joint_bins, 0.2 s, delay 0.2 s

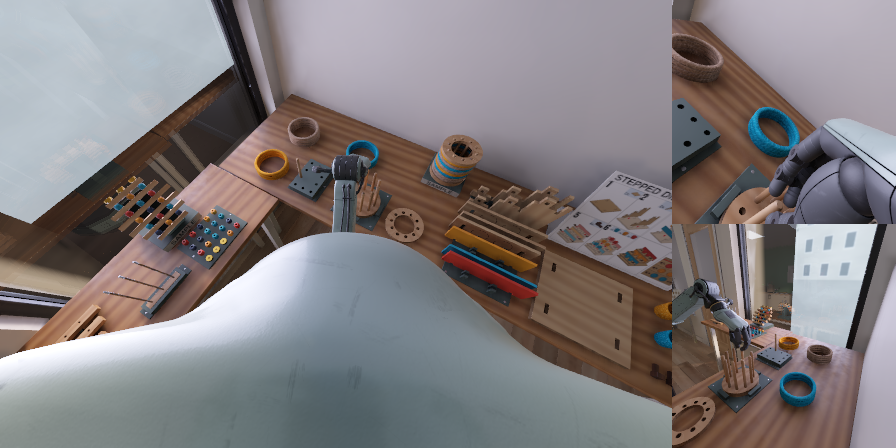R joints -2 9 112 -10 -85 14, 620 -1 987, 1 0 -100, 97 -26 1, 15, tips 19 39 148, 31 74 150, 8 73 149, -13 48 80. Torso joints 753. Base. Head 5 64. Camera 92 6 1712, 43 4 -90, 9 -100 0

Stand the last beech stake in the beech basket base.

127 131 128 135 126 118 33 128 128 128 128 128 128 128 128 128 128 128 128 128 128 128 128 128 128
